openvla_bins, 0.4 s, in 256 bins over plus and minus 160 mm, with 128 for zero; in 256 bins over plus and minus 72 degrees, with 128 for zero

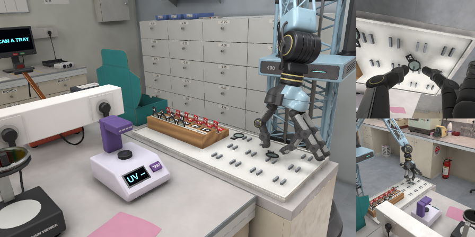R 286 75 827, -14 96 23, 75 26 -61, 32, tips 0 -29 176, 30 125 157, 0 26 178, -30 125 157. Camera 430, -5 -94 -35

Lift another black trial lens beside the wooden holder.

124 133 130 128 130 121 54 128 128 128 128 128 128 128 128 128 128 128 128
